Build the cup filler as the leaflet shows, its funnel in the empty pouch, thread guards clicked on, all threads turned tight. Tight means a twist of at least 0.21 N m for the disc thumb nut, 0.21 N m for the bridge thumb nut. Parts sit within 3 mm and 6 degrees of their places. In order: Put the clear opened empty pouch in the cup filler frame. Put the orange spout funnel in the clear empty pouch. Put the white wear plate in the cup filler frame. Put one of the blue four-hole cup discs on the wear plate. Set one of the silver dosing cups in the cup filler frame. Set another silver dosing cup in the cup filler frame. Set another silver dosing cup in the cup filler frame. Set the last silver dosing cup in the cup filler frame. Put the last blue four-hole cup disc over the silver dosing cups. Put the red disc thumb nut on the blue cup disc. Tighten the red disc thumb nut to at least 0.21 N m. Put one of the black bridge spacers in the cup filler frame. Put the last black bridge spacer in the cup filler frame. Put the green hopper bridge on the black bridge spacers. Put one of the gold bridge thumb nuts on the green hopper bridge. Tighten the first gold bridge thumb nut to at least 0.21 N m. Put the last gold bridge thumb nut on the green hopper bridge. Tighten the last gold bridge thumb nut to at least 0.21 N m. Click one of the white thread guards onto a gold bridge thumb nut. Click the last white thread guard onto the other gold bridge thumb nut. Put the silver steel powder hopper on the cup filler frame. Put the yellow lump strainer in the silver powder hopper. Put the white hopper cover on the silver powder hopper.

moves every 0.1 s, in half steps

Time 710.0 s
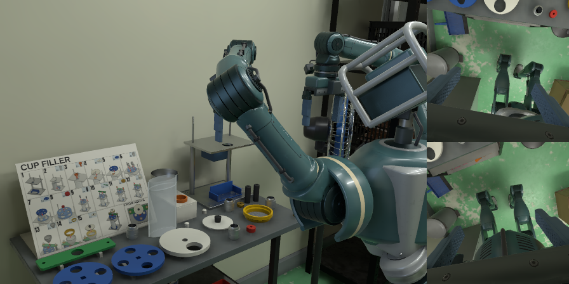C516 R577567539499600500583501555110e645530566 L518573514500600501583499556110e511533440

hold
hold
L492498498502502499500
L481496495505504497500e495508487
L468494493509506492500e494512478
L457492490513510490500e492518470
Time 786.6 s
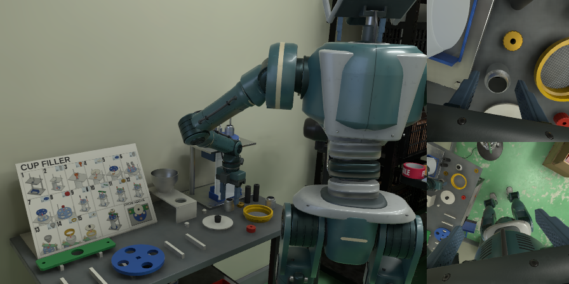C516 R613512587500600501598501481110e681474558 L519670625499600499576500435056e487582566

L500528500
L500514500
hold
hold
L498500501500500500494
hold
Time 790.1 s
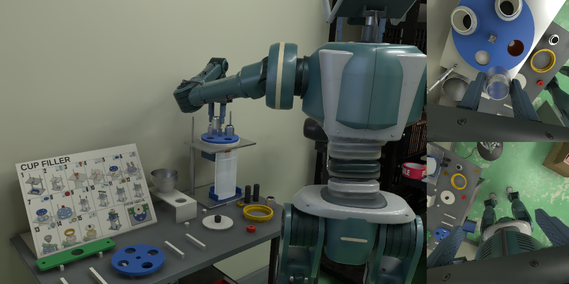C516 R613512587500600501598501481110e681474558 L503596651501600499582499442039e483559581

L470494536
L485498518
hold
hold
hold
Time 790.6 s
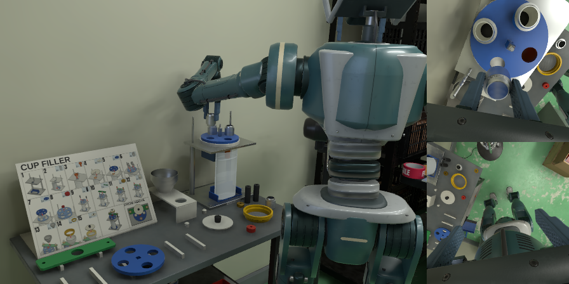C516 R613512587500600501598501481110e681474558 L499595655500600499582500442039e485559585

L499514503
L499528503
L499542503
L500550500
L500546500
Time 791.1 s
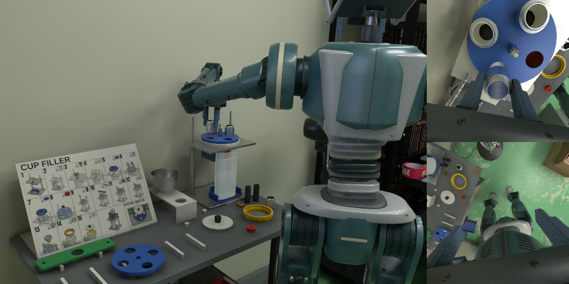C516 R613512587500600501598501481110e681474558 L499603656500600499582500443039e485561584

L500536500
L500526500
L500520500
L500512500
hold
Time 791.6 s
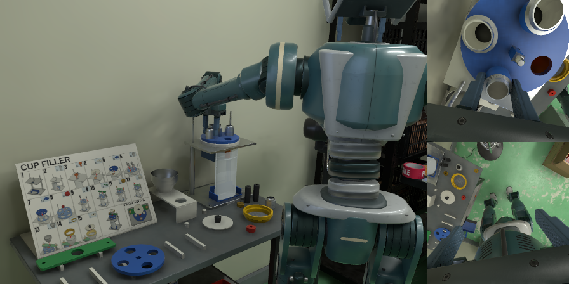C516 R613512586500600501598501481110e681474558 L499610656500600499582500443039e486563583

hold
L500502500500500500512
hold
hold
hold
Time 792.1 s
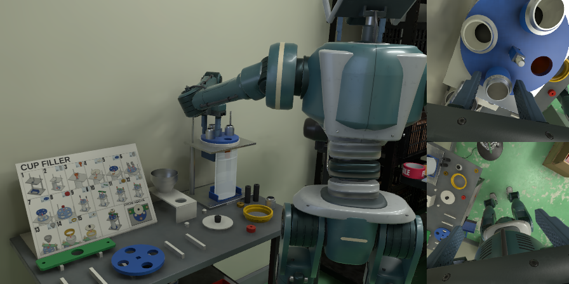C516 R613512587500600501598501481110e681474558 L499610656500600499582500443051e486564583

hold
hold
L500480500
L502460499500500500505
L513448495
L529448486
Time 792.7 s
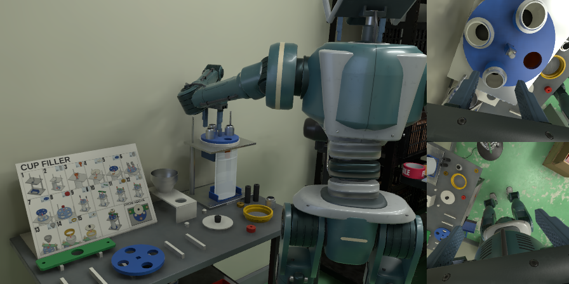C516 R613512587500600501598501481110e681474558 L501602655500600500582500443056e485562583

L559460474500504500500e494490497
L586480461500508500500e495496496
L603506455500512500500e498500497
L607532454500514500500
L603556458499514498500
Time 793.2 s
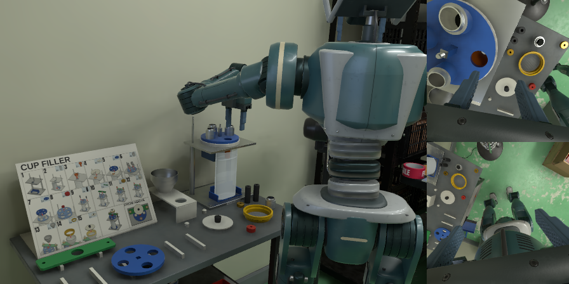C516 R613512586500600501598501481110e681474558 L525602645499600501576501435056e485561583

L595574465499516498500
L585588471499516498500
L575594474499516498500
L568600478500516500500
L561604482500516500500
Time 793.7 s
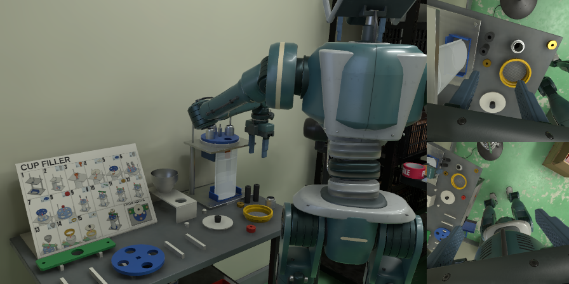C516 R613512587500600501598501481110e681474558 L546627637499600500565501424056e493574584

L556610485502514499500
L549610486502512499500
L543604487500510500500
L536594491500508500500
L527570494
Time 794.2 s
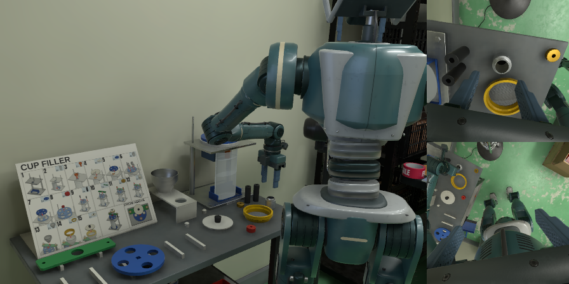C516 R613512587500600501598501481110e681474558 L558655634499600500558501418056e505586583

L516546496502502499500
L508522498502502499500
L502506499
hold
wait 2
L500518500
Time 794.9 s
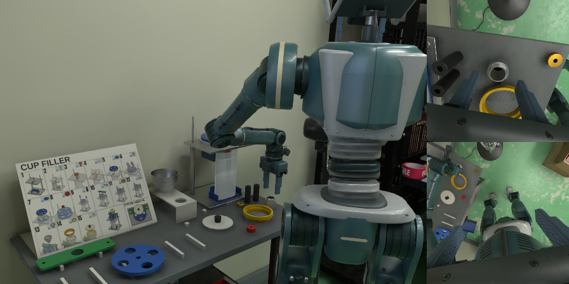C516 R613512587500600501598501481110e681474558 L560660634499600501557501418056e507589582

L497538499498500501500
L499546498
L500546500
L500540500
L500528500
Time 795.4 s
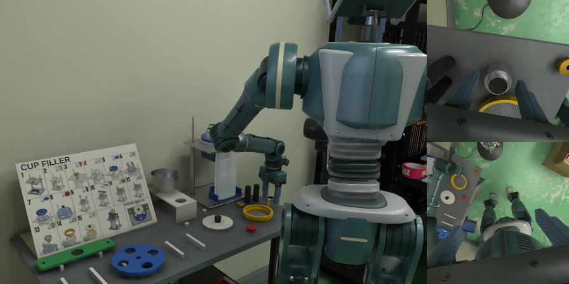C516 R613512587500600501598501481110e681474558 L560671633499600500557501418056e511592582

L500514500
hold
hold
L500500500499500498494
hold
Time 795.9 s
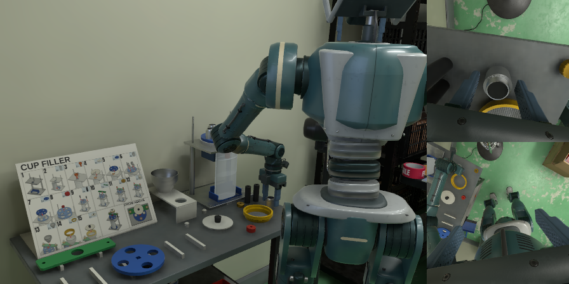C516 R613512587500600501598501481110e681474558 L560673633499600500557500418055e512592582

L500500500500500500494
hold
L500500500500500500494
hold
L500500500500500500494
